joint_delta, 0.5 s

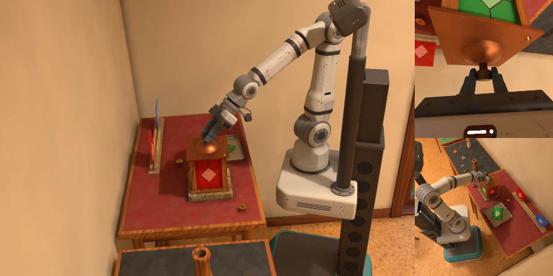R joints -41 -13 132 -4 15 4, 402 292 224, 56 46 -69, -64 77 0, 29. Torso joints 417. Base. Camera -48 1533 997, 29 -81 -51, -95 -30 -6

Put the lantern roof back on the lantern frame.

R500507511492481510471
